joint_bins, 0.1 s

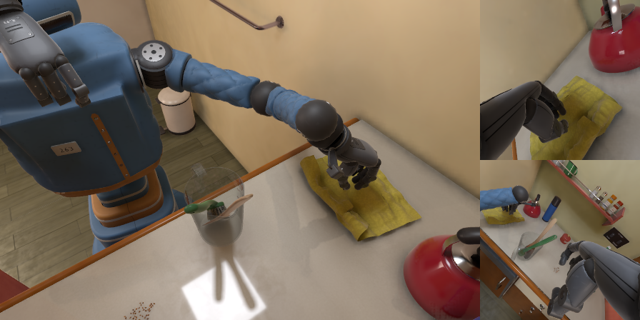R joints 146 6 -75 88 -80 95 -112, 409 80 315, 0 0 -100, 94 35 0, 28, tips 17 16 108, 27 77 109, 6 44 75, -13 40 66. L joints 79 53 -37 79 25 -116 73, 598 562 58, 0 0 -100, -17 -98 0, 10, tips 18 -34 121, 25 -59 123, 6 -62 123, -14 -65 121. Torso joints 231. Camera 897 199 602, -64 22 -74, 38 92 -5

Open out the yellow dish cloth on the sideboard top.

128 128 128 128 128 128 128 75 128 128 128 128 128 128 128 128 128 128 128 128 128 128 128 128 128 128 128 43 128 128 128 128 128 128 128 128 128 128 128 128 128
